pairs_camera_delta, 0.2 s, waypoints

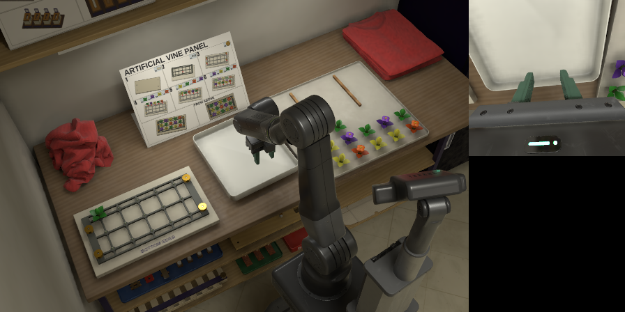R 99 4 1797, 5 61 79, 89 -38 24, 44. Base. Camera 1520, -5 -61 -79

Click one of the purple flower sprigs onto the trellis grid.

position x=+141 y=-35 z=+31 rotation rx=+0.0 ry=+0.3 rz=-0.2 | base forward=+0 left=+0 turn_left=+0.0
